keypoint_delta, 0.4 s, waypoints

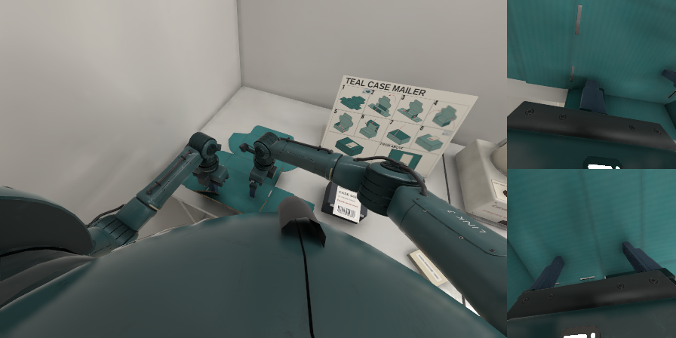R 23 602 378, -7 100 4, 44 0 90, 109. L -141 592 338, 0 99 -12, 90 -5 -44, 0. Base. Head 11 54. Camera 1377, 0 81 59, 100 0 0

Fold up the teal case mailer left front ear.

R501510500497499495500500504 L467501528561493492490507526
